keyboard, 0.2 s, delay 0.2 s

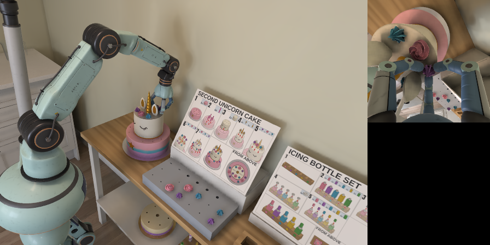R -61 671 1132, -11 99 -1, 93 10 -36, 23, tips 0 -20 132, 16 10 131, -16 9 131. Base. Camera 845, 5 54 84, 100 -8 0

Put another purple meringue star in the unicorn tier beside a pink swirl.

> z8 thumb 0 -3 0 index 3 3 1 middle -4 1 0
